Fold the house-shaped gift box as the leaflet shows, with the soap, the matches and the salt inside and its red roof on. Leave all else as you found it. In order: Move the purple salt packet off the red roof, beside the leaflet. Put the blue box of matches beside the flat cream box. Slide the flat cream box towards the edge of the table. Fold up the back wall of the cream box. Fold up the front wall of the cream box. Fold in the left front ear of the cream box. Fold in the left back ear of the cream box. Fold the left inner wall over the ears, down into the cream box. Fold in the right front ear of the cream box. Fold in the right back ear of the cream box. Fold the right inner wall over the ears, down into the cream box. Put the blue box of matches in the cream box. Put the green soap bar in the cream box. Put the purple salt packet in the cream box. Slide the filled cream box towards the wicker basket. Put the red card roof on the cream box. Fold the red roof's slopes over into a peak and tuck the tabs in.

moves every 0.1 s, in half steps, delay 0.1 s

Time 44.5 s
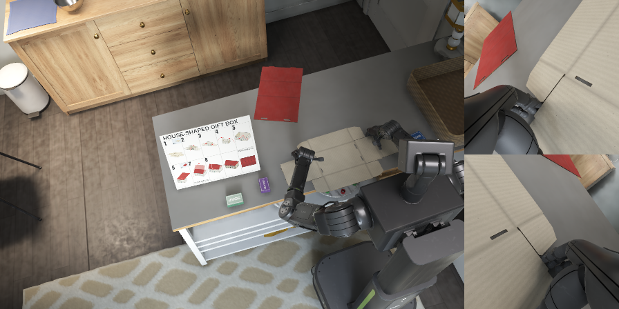C559 R621939516513598489458516589081t513489603i518589604m504590605r489590602l477588586e667887440 L531939491494598483509484402081t513510603i518411604m504411606r489410602l477414587e515881405

R527506412497502499500 L522506425m500501500
R527506412497504499500 L524506424497504499500
R525506417 L521504427
R518506437m500496500 L517504444m500502500
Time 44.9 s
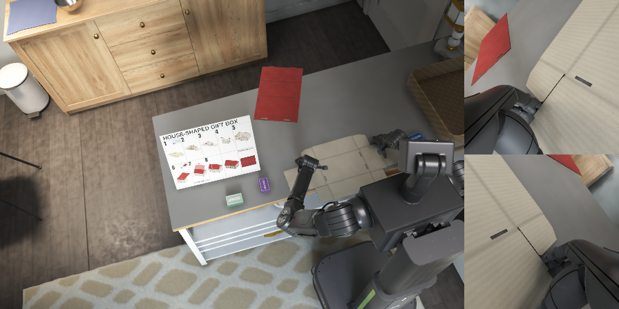C559 R625939502513599489459515590081t513489603i518589604m504590606r489590602l477588586e677889428 L535939479494598483507484402081t513510603i518411604m504410605r489410602l477414587e511884394

R511502461 L510502466
R507492484500500500500 L501492487502500499500
R506480500503500501500 L497480497506500500500
R507468506508500503500m500500501 L493468503511500500500m499500500
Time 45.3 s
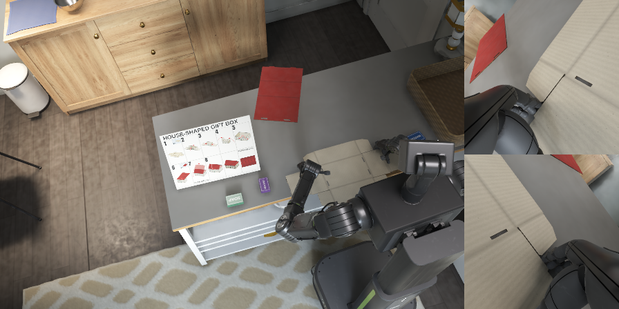C559 R626939498513599488459516590081t513489603i518589604m504587605r489590602l477588586e679889425 L536939475494598483507484402081t513510603i518411604m504412605r489410602l477414587e510884391

R506462509510500504500m500503500 L493464505512500502500m500498500
R502470506 L494472502m500498500
L496484501
hold
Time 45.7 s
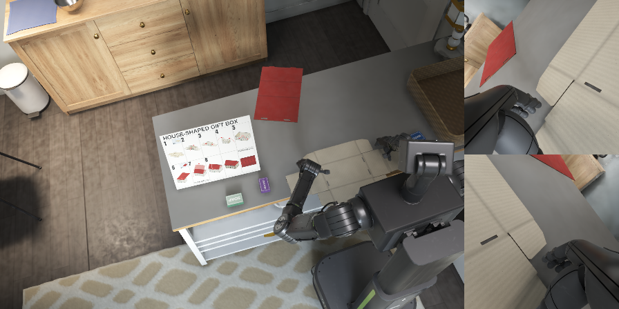C559 R627933499511599493459511591081t513489603i518589604m504589606r489590602l477588586e681889424 L535934476494599488507489401081t513510603i518411604m504411605r489410602l477414587e509884389

L498498501502500499500
hold
hold
hold
